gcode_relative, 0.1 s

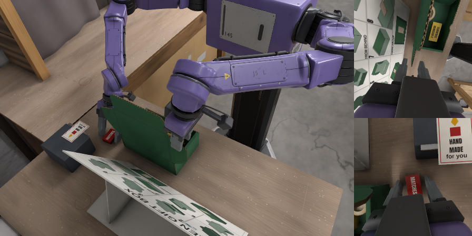R 648 -211 18, 49 11 -86, 22 -98 0, 60. L 618 105 211, 2 -17 -99, -99 -10 0, 30. Camera 907 373 737, -48 -46 -75, -63 77 -6

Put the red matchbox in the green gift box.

T1 G91 G1 X0.0 Y0.0 Z0.0 A0.0 B0.0 C0.0 S29.0
